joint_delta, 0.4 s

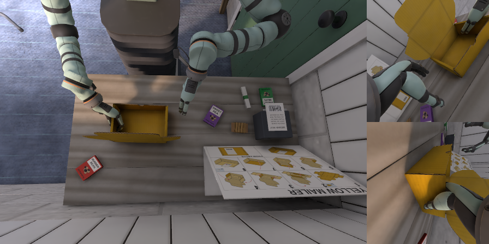R joints 25 14 -16 103 50 -72 -45, 543 -103 786, 62 -12 -78, 20 98 1, 4, tips 8 44 103, 17 59 105, 4 62 105. L joints 44 60 -40 130 66 -92 82, 463 177 883, 3 -1 -100, -97 25 -3, 70, tips 13 2 105, 18 -81 105, 4 -81 106. Torso joints 213. Base. Camera 671 124 1500, -20 7 -98, 1 100 7

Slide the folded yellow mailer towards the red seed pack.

R534561478449650521376496t506523488i499486496m500493498 L500499499498499501498501t499500500i500500500m500499500 B500500500
